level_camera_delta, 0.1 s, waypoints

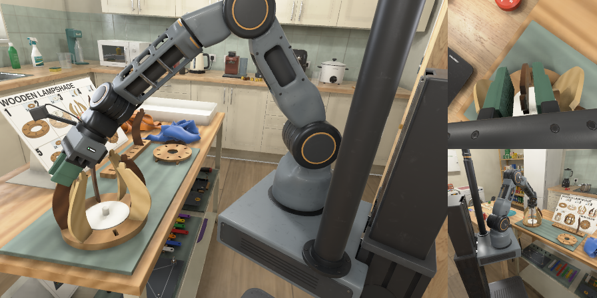R -330 298 489, -52 76 -40, -61 0 79, 26. Base. Camera 466, 2 41 91, 100 -6 0

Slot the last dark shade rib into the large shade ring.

R501472502 B501500500
